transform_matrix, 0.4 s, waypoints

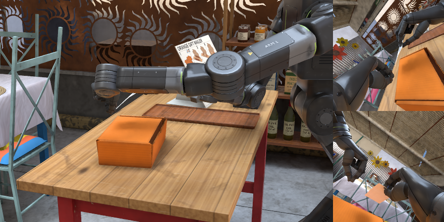R 546 26 210, 88 -11 -47, 47 -6 88, 0, tips 14 40 124, 23 51 124, 5 51 125, -10 43 56, -22 42 51. L 625 130 172, 9 -41 -91, -20 88 -42, 0, tips 15 -43 123, 24 -49 125, 5 -49 125, -10 -43 56, -22 -42 51. Base. Camera 403 1465 574, 4 -96 -29, -100 -4 0
right matrix: 0.122 0.465 0.877 0.546 0.993 -0.057 -0.108 0.026 -0.001 0.883 -0.469 0.210; gripper: 0.000; thumb: 0.014 0.040 0.124; index: 0.023 0.051 0.124; middle: 0.005 0.051 0.125; ring: -0.010 0.043 0.056; little: -0.022 0.042 0.051
left matrix: -0.975 -0.204 0.091 0.625 -0.224 0.884 -0.410 0.130 0.003 -0.420 -0.908 0.172; gripper: 0.000; thumb: 0.015 -0.043 0.123; index: 0.024 -0.049 0.125; middle: 0.005 -0.049 0.125; ring: -0.010 -0.043 0.056; little: -0.022 -0.042 0.051
base: 0.000 0.000 0.000

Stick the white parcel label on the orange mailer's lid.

right matrix: 0.122 0.466 0.876 0.545 0.993 -0.057 -0.108 0.024 0.000 0.883 -0.470 0.161; thumb: 0.015 0.050 0.120; index: 0.022 0.045 0.122; middle: 0.005 0.046 0.123; little: -0.021 0.042 0.051
left matrix: -0.975 -0.204 0.091 0.625 -0.223 0.885 -0.409 0.130 0.003 -0.419 -0.908 0.172; thumb: 0.016 -0.055 0.119; index: 0.022 -0.044 0.122; middle: 0.005 -0.043 0.122
